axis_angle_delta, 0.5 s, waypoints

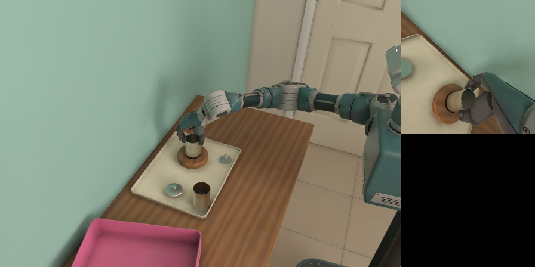R 666 -77 96, -5 -16 -99, 99 -11 -4, 49, tips 15 13 124, 24 77 125, 6 79 125, -10 42 56, -22 42 51. Base. Camera 325 916 1002, 23 -73 -64, -95 -31 1

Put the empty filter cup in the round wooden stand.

position: 0.1 0.1 -1.5; rotation: -0.70 0.67 0.25 0.2; gripper: 3.4; thumb: 0.2 1.8 -0.3; index: -0.2 -0.8 -0.1; middle: 0.0 -1.0 -0.2; ring: 0.0 0.1 0.0; little: 0.0 0.0 0.0
base: 0.0 0.0 0.0
